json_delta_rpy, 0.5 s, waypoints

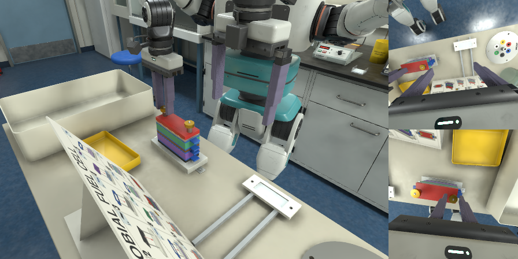R 442 -129 142, 0 0 -100, -23 -97 0, 38. L 503 135 259, 0 0 -100, 28 96 0, 128. Base. Camera 930 305 499, -69 -46 -56, -56 83 1

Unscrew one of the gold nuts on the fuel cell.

{"right": {"position": {"x": 0.2, "y": 0.3, "z": 0.1}, "rotation": {"roll": -0.1, "pitch": 0.0, "yaw": 52.5}, "grip": 0.10}, "left": {"position": {"x": 0.3, "y": -0.2, "z": 0.1}, "rotation": {"roll": -0.1, "pitch": 0.1, "yaw": -0.5}}}
